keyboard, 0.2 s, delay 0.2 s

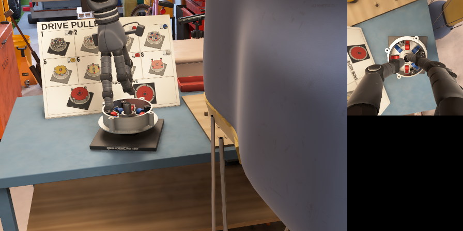R -134 388 1036, 18 98 2, -14 5 -99, 51, tips 0 -12 177, 15 13 178, -15 109 169. Camera 534, -1 42 91, 100 2 0

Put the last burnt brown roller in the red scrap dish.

> f1 s5 e22
